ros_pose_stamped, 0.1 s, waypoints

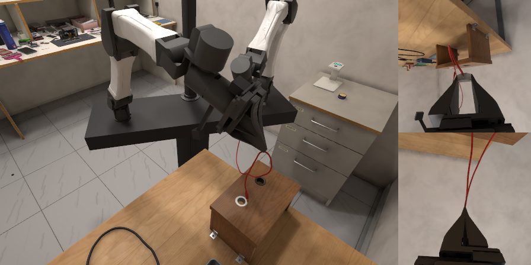R 563 29 319, 70 62 -35, -65 76 2, 0. L 360 109 162, 87 -12 -48, 12 99 -2, 25. Camera 842 -162 622, -74 17 -65, 22 98 1
right_pose: {position: {x: 0.5625, y: 0.0286, z: 0.3189}, orientation: {x: -0.283, y: 0.772, z: 0.205, w: 0.530}}
right_gripper: {position: 0.0000}
left_pose: {position: {x: 0.3600, y: 0.1086, z: 0.1621}, orientation: {x: 0.049, y: 0.858, z: -0.038, w: 0.511}}
left_gripper: {position: 0.0253}

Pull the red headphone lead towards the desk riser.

right_pose: {position: {x: 0.5554, y: 0.0241, z: 0.3029}, orientation: {x: -0.284, y: 0.783, z: 0.202, w: 0.515}}
left_pose: {position: {x: 0.3600, y: 0.1086, z: 0.1621}, orientation: {x: 0.050, y: 0.859, z: -0.039, w: 0.508}}
left_gripper: {position: 0.0237}
